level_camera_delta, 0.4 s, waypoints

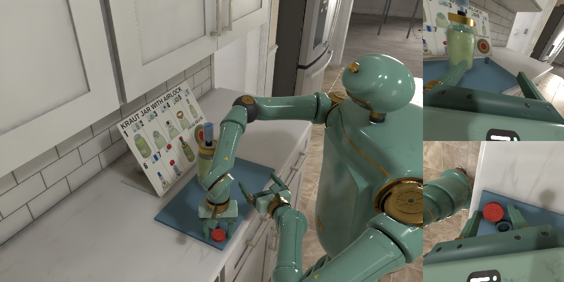R 6 792 685, 0 100 0, -100 0 -1, 60. L 143 720 847, -35 0 94, 94 0 35, 110. Base. Camera 1730, -1 55 84, 100 2 0

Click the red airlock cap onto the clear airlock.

R500500500500500500470 L500500501500500500500
